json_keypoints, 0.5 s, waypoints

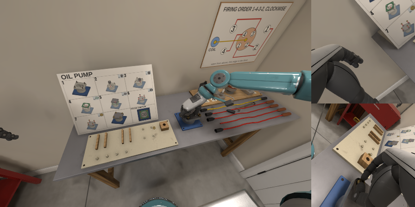R 446 -256 62, 0 -1 -100, 4 100 -1, 2, tips 18 34 106, 18 58 108, 7 44 64. L 398 410 150, 0 0 -100, -100 0 0, 96, tips 15 12 123, 21 -106 124, 4 -106 125. Base. Head -14 44. Camera 170 -20 479, 69 -18 -70, -25 -97 0
{"right": {"points": [445.9, -254.0, 181.6, 445.7, -266.4, 61.7, 446.6, -244.7, 61.4], "thumb": [18.3, 34.2, 105.8], "index": [18.4, 57.9, 108.2], "middle": [6.5, 43.8, 64.2]}, "left": {"points": [397.9, 410.2, 270.4, 340.0, 410.0, 150.4, 456.0, 410.1, 150.5], "thumb": [15.2, 12.0, 123.1], "index": [21.2, -105.7, 124.2], "middle": [4.1, -106.2, 125.3]}, "base": [0.0, 0.0, 0.000], "head": [-0.249, 0.775]}

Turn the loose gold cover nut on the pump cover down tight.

{"right": {"points": [446.5, -257.0, 180.5, 437.9, -264.3, 60.5, 453.4, -250.9, 60.4], "thumb": [18.5, 43.3, 101.1], "index": [20.4, 46.5, 101.5], "middle": [6.5, 44.8, 62.8]}, "left": {"points": [398.1, 409.7, 270.6, 340.2, 409.6, 150.6, 456.2, 409.7, 150.6]}, "base": [0.1, -0.1, 0.000]}
